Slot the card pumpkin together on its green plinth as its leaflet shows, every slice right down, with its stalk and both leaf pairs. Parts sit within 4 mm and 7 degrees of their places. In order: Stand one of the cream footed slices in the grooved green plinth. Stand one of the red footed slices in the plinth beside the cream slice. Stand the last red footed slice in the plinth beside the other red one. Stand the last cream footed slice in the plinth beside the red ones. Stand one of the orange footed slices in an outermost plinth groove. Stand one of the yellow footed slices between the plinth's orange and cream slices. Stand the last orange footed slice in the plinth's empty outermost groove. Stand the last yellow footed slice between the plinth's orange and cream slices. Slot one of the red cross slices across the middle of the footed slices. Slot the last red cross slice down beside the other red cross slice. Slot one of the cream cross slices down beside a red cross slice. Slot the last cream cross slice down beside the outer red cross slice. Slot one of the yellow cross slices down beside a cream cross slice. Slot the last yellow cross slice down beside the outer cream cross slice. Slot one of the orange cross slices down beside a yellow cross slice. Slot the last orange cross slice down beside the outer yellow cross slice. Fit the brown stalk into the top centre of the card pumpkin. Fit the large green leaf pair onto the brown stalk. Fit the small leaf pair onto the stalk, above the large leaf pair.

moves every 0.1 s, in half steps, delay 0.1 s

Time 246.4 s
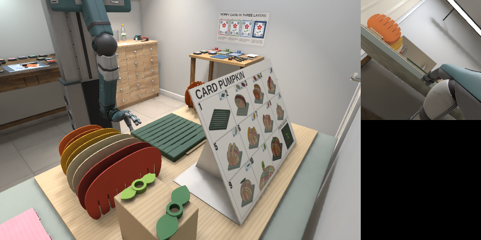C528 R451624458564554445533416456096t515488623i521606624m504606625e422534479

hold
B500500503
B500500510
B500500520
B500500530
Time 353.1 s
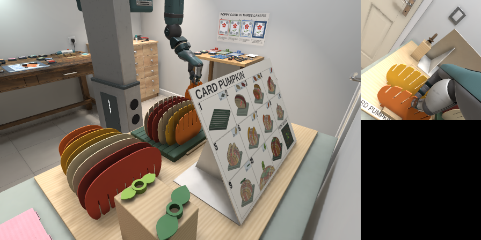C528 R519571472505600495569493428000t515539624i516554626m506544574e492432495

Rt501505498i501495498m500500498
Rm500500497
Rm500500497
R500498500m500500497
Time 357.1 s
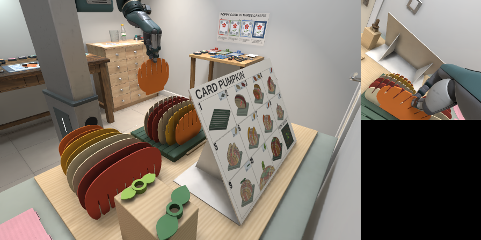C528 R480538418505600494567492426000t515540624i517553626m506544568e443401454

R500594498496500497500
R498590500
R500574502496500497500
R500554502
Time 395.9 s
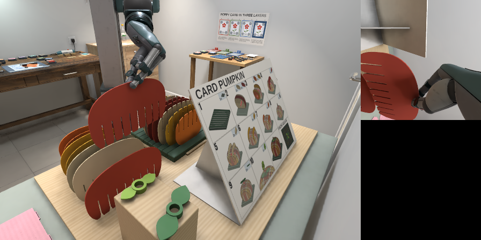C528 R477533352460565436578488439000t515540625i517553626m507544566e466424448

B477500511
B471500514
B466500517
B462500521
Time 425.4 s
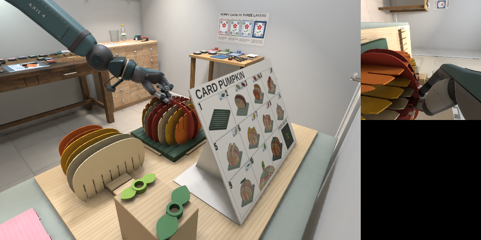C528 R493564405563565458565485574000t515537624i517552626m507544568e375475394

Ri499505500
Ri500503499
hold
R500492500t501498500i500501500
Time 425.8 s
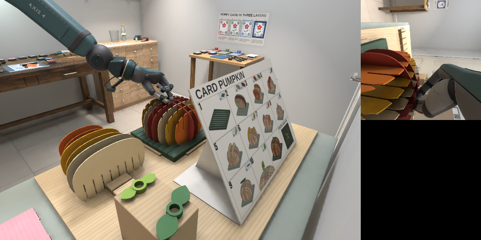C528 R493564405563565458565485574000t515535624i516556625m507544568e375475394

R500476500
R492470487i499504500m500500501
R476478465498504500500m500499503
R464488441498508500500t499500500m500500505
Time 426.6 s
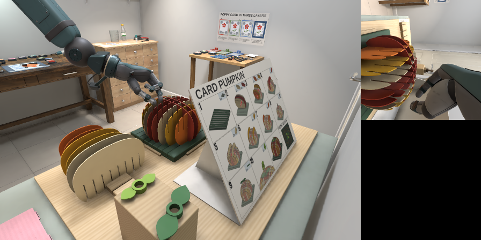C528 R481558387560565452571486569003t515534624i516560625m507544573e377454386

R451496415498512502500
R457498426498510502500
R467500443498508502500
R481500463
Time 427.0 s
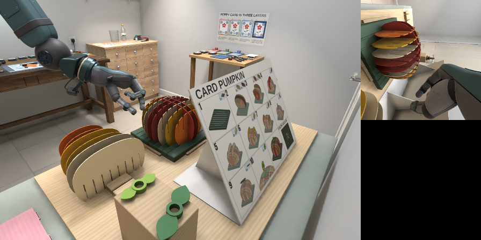C528 R472558372556564447576487564003t515534624i516560625m506543574e377449381

R490500483
R497498494500500500500
hold
R500500498500500500500
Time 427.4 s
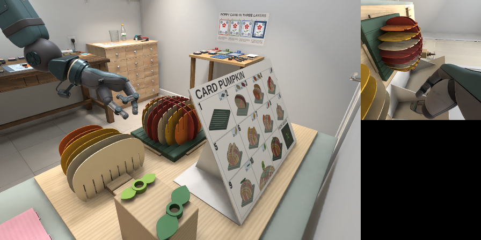C528 R469558367554564445577488563003t515534624i516560625m506543574e377448378

hold
hold
B503500498
B507500493
B513500488
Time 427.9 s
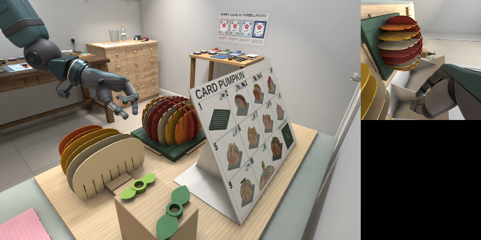C528 R469558367554564445577488562003t515534624i516560625m506543574e377448379

B518500484
B523500480
B528499475
B534499470
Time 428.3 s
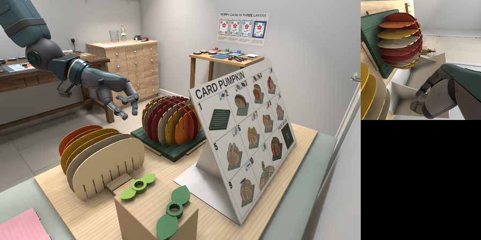C528 R469558366551564443580488559003t515534624i516560625m506543574e377448382

R500500500 B538499467
B542499464
B547498459
R500500498 B551498455
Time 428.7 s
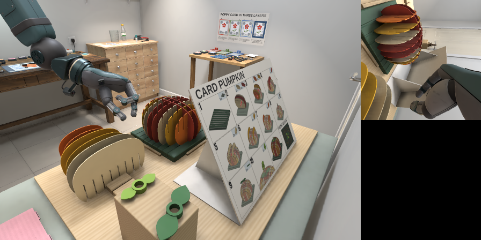C528 R469558364545564437586488549003t515534624i516560625m506543574e380448392

B555498452
R502500502500500500500 B558497449
R500500500 B561497445
B564497444
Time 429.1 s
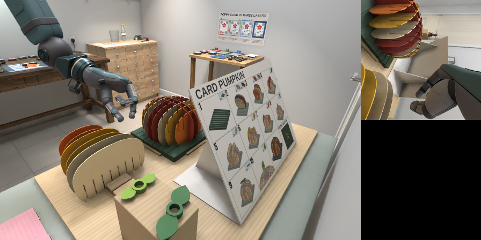C528 R468558362536564432592488537003t515534624i516560625m506543574e383448400

B567496441
B569496438
B571496438
B573496437
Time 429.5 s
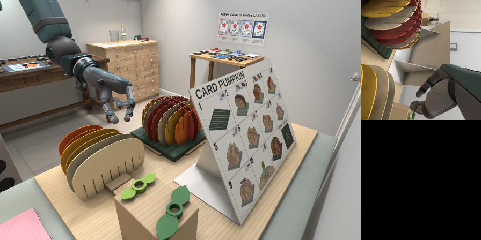C528 R466557359523564427597488520003t515534624i516560625m506543574e389448412

B574495435
B575495434
R500500498 B574495435
B574495436
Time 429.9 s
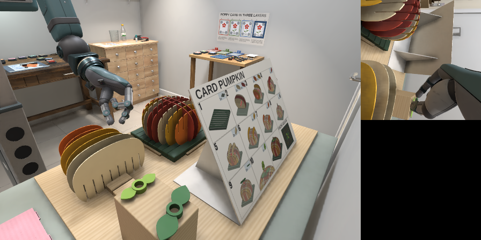C528 R464557357506564423599488498003t515534624i516560625m506543574e401448426

B574495436
B573495437
B572495438
B571496439
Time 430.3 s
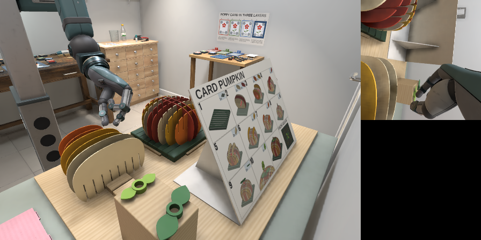C528 R461557355491564424597488478003t515534624i516560625m506543574e414448436

B569496441
B566496442
B563496444
B561496447
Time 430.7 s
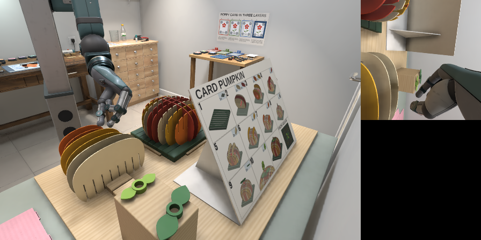C528 R459557354479564426592488463003t515534624i516560625m506543574e423448441

R500500500 B558497450
R502500500 B554497455
B549497458
B546497461
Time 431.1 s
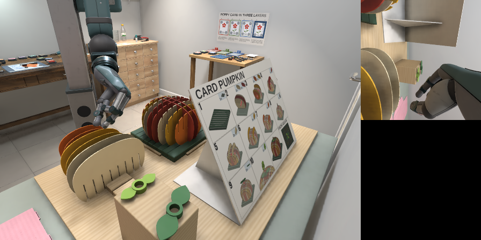C528 R456557354467564430585488449003t515534624i516560625m506543574e435448444

B541498467
B537498472
R502500500 B532499476
B527499480
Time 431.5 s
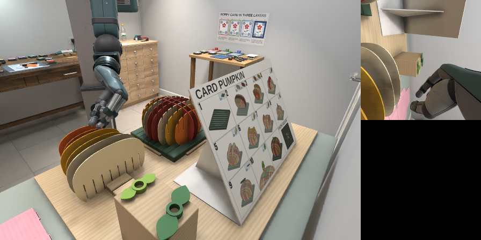C528 R454557353459564435579488439003t515534624i516560625m506543574e443448446

B522499484
R500500500 B517499488
B512499493
B506499496
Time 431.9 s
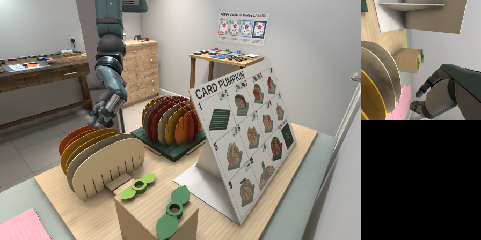C528 R454558353456564437575488435003t515534624i516560625m506543574e448448446

hold
hold
hold
hold
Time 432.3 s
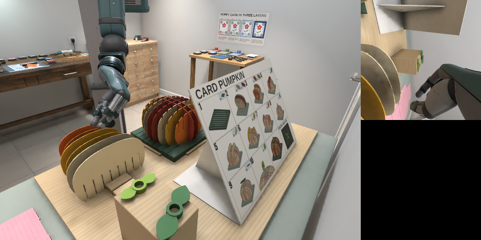C528 R455558353456564437575488435003t515534624i516560625m506543574e450448447

hold
hold
hold
hold
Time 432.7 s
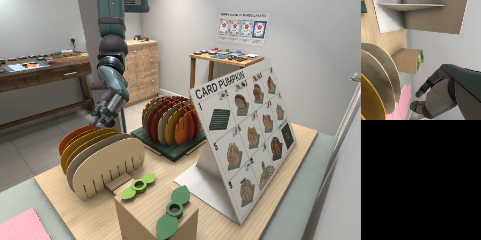C528 R454558353455564437575488435003t515534624i516560625m506543574e450448447

hold
R503514506 B500500500
R505530511502500498500
R507546511
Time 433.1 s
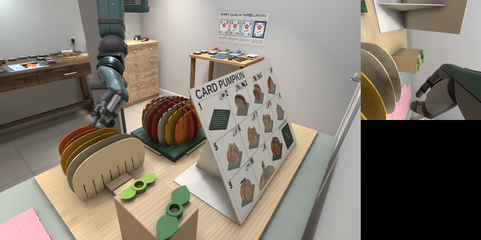C528 R454559354455564437575488435003t515534624i516560625m506543574e450448446

R505552509500500498500
R503548504
R502536502
R502520502
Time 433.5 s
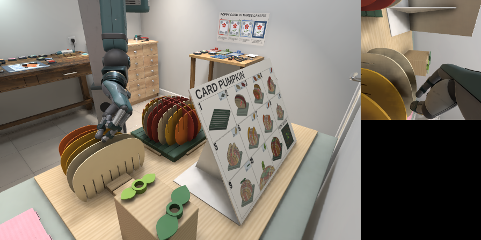C528 R455569355456565438574488434003t515534624i516560625m506543574e450457446

hold
hold
Rt500504500i500496500
hold
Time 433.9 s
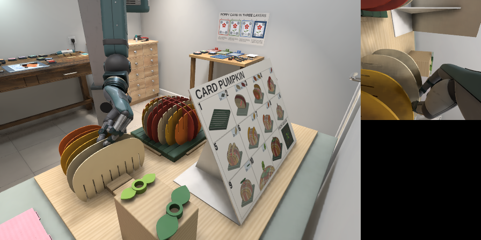C528 R455571355456565438574488434003t515534624i516560625m506543574e450460446

Rt500504500i500496500
Rt500504500i500496500
Rt500504500i500496500
Rt500504500i500495500
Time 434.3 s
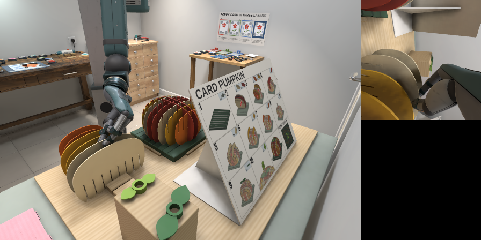C528 R455571355456565438574488434000t515539624i516555626m506543574e450460446

Rt500501500i500498500
Rt501504498i501495498m500500498
Ri501495497m501500497
Rt501509498i501495499
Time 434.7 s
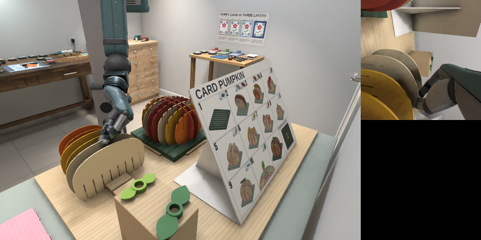C528 R455571355456565438574488434000t515538625i517551626m506543573e450460446

Rm500500497
R500496500t501507498m500500497
R500482500t501506498i501492497m500500497
R500464500
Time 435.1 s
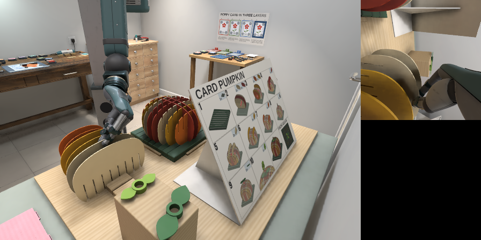C528 R455570356456565438574488434000t515541624i517553626m506544569e450458446

R500448500
R498436500i501494498m500501498
R498418500
R498404500
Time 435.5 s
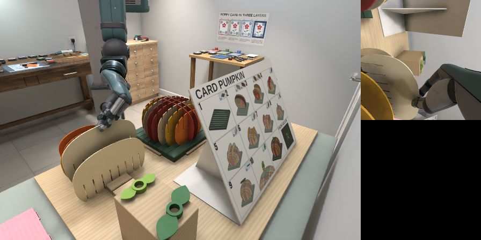C528 R455559355456565438574487434000t515540624i516553626m507544567e450449446

R500396500
R505398495
R531424482502496500500
R555454467502492500500
